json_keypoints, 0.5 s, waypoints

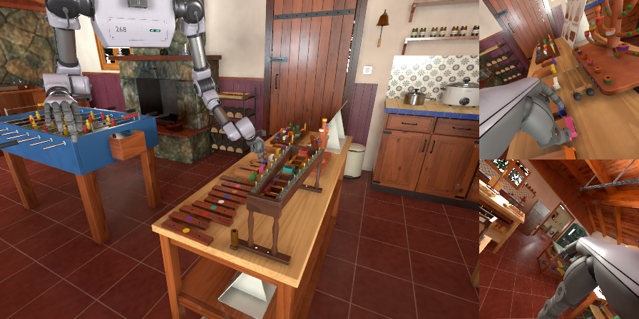R 330 -279 370, 50 -3 -87, 87 9 49, 96, tips 15 -12 123, 26 105 124, 5 106 125, -16 106 122, -40 102 103. L 197 504 76, 21 13 -97, 62 -78 3, 24, tips 15 -20 124, 23 -74 126, 5 -43 74, -11 -40 66, -27 -37 59. Base. Camera 1176 -258 574, -78 50 -38, 54 84 -1
{"right": {"points": [269.8, -275.4, 473.5, 279.3, -284.6, 340.9, 379.7, -273.7, 398.1], "thumb": [15.0, -12.1, 123.1], "index": [25.9, 105.4, 124.4], "middle": [5.0, 106.3, 125.3], "ring": [-16.1, 106.2, 121.7], "little": [-39.7, 102.0, 103.2]}, "left": {"points": [172.1, 488.4, 192.5, 211.0, 486.6, 76.9, 183.7, 520.7, 75.5], "thumb": [14.6, -20.0, 124.2], "index": [22.9, -74.0, 125.9], "middle": [5.0, -43.4, 74.2], "ring": [-11.3, -40.0, 65.9], "little": [-27.0, -37.5, 59.3]}, "base": [0.0, 0.0, 0.000]}

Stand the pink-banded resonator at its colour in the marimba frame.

{"right": {"thumb": [15.0, -12.0, 123.1], "ring": [-16.1, 106.2, 121.8]}, "left": {"points": [174.4, 487.9, 141.7, 213.1, 486.1, 26.0, 186.0, 520.0, 24.6], "thumb": [14.7, -19.8, 124.2], "index": [22.6, -74.1, 125.9], "middle": [5.0, -43.4, 73.5], "ring": [-11.5, -39.7, 65.1], "little": [-27.3, -37.6, 58.5]}, "base": [0.1, 0.2, 0.000]}
